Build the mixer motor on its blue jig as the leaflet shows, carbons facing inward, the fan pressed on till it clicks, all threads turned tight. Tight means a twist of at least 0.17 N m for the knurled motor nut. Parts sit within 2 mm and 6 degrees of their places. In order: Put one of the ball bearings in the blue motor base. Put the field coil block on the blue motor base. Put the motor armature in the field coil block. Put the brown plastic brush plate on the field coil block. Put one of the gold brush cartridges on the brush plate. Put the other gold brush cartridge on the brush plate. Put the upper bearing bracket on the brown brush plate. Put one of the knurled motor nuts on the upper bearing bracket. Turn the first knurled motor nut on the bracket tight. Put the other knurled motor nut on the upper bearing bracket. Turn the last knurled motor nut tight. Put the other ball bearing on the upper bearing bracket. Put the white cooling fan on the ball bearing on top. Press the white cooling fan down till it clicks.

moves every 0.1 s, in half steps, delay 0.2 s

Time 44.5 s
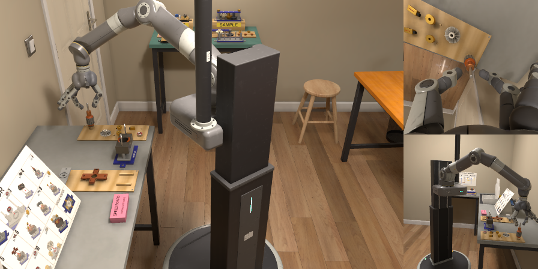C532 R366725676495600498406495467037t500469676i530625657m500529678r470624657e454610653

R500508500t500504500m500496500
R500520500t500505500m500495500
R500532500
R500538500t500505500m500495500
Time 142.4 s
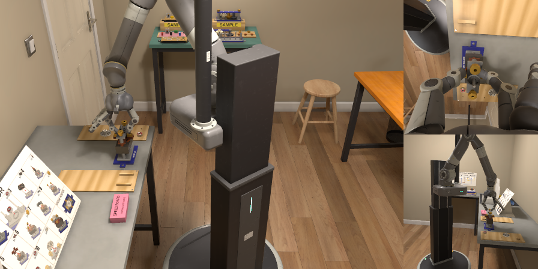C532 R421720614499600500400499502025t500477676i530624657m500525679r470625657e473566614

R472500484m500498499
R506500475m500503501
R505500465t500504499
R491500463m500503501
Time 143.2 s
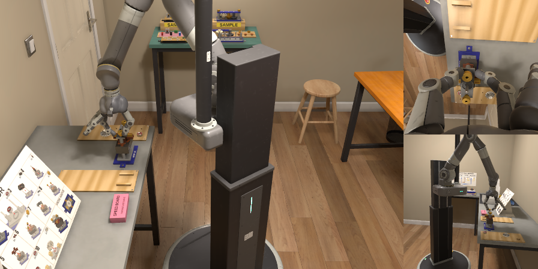C532 R414720606500600500400500501024t500472677i530624657m500520678r470625657e468569609

R528500516t500503499
R496500524t500499501
R492502535t500497501
R510500538m500495499
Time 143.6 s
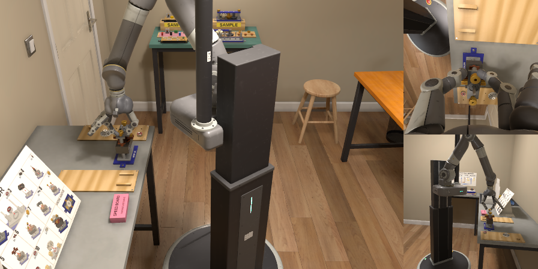C532 R419720607499600500400499501021t500480675i530624657m500524679r470625657e472567610

R527500534m500494498
R516500523m500491498
R469500509m500488497
R446500497m500490497
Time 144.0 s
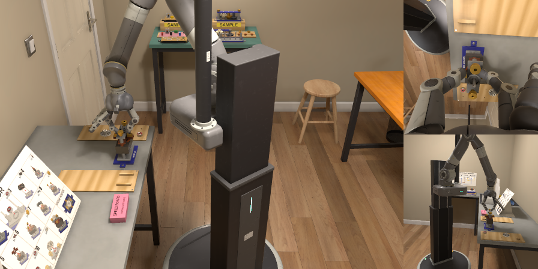C532 R421720614499600500400499501026t500478676i530624657m500527680r470625657e473566614

R473502486m500498499
R506500475m500502501
R507498464m500504501
R492500461t500504499m500503501
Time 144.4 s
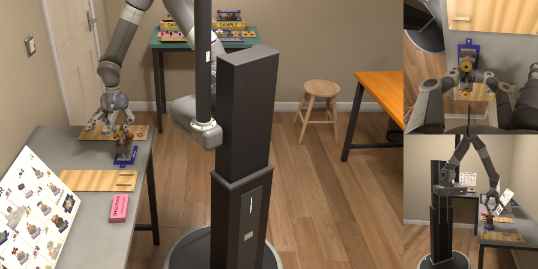C532 R416720613500600500400500501019t500475676i530624657m500517677r470625657e470568613

R473500466t500505499
R484500477t500507498
R529500492t500509498
R553498506t500508498
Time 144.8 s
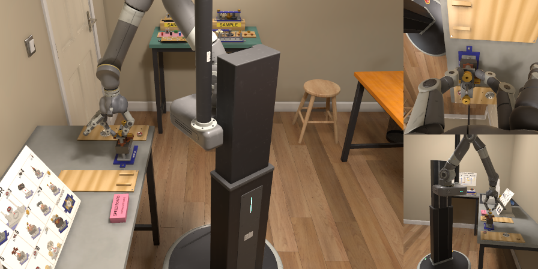C532 R414720605500600500400500501025t500472677i530624657m500520678r470625657e468569609

R528498516t500502499
R496500524t500499500
R492502535t500497501m500495499
R508500539m500494499
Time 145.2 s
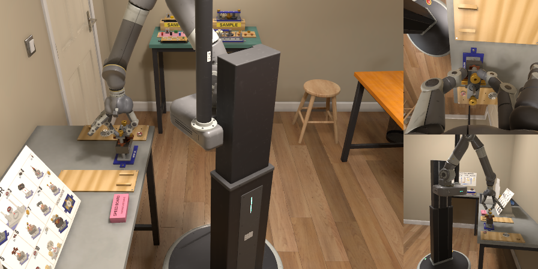C532 R420720606499600500400499501022t500480675i530624657m500525679r470625657e472567610

R527500534m500493498
R516500523m500491497
R471502508m500489496
R445502495m500490497
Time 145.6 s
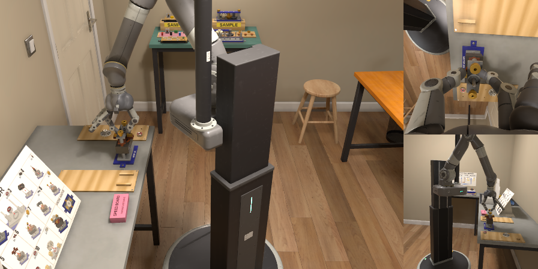C532 R421720614499600500400499502026t500478676i530624657m500527680r470625657e473566614

R473500486m500498500
R506498475m500502501
R505498465t500504499m500504501
R491500463m500503501
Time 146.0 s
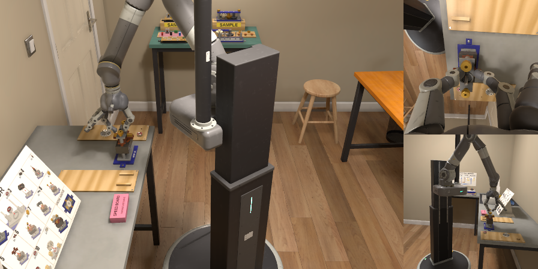C532 R416720612500600500400500501020t500474677i530624657m500517677r470625657e470568613

R475500466t500506498
R469500474
Rt500509497
R490500500t500509497
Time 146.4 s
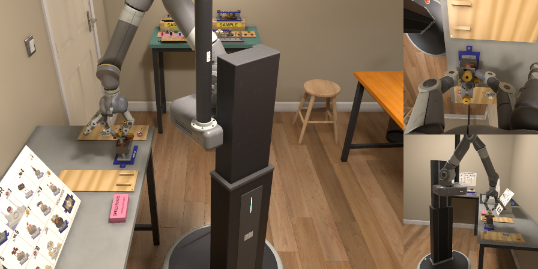C532 R414720605500600500400500501025t500472677i530624657m500520678r470625657e468569609

Rt500508498
Rt500507498
hold
hold
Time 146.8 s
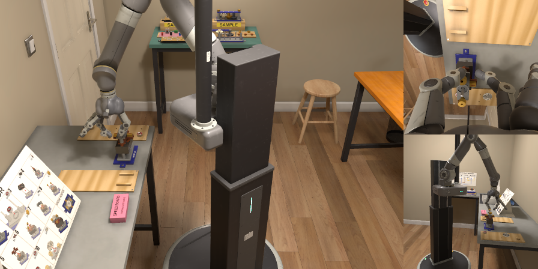C532 R412720604500600500400500502019t500478676i530624657m500520678r470625657e467569609

R538498506
R569498509t500503499
R545498518t500499500
R500498523t500497501
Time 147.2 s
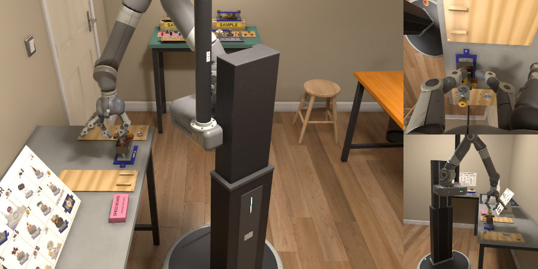C532 R417720605500600500400500502015t500482674i530624657m500520678r470625657e471567609

R491502533t500496502
R503502539t500496501m500495498
R523500535t500497501m500494498
R527500527m500492497
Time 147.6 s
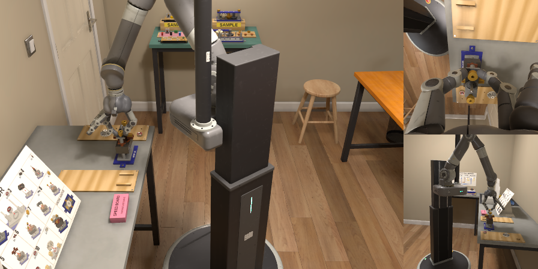C532 R419720611499600500400499501024t500479675i530624657m500526679r470625657e472567612

R486500514m500489497
R446500499m500489497
R462500487m500496499
R498500478m500502501
